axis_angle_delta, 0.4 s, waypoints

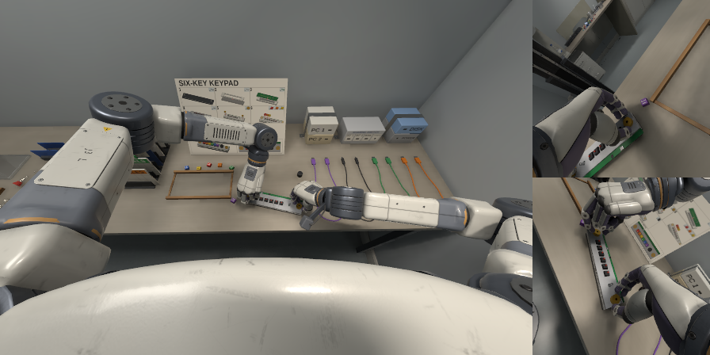R 368 -119 49, 0 -1 -100, 83 56 -1, 22, tips 15 28 125, 24 65 125, 6 65 126, -10 40 65, -22 40 58. L 412 65 50, 1 0 -100, 92 -39 1, 22, tips 16 -28 125, 24 -66 125, 6 -65 125, -10 -40 66, -21 -39 59. Base. Head 0 58. Camera 119 -1 628, 53 0 -85, 0 -100 0

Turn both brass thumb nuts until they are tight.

right position: 0.1 0.0 0.1; rotation: 0.01 0.02 1.00 30.8; thumb: 0.0 0.0 0.0; index: 0.0 -0.1 0.0; middle: 0.0 0.0 0.0; ring: 0.0 0.0 0.1; little: 0.1 0.0 0.1
left position: 0.0 0.1 -1.0; rotation: 0.01 0.01 1.00 31.5; thumb: 0.0 0.0 0.0; index: 0.0 0.0 0.0; middle: 0.0 0.0 0.0; ring: 0.0 0.0 0.1; little: 0.0 0.0 0.0
base: 0.0 0.0 0.0
head: 0.1 0.0
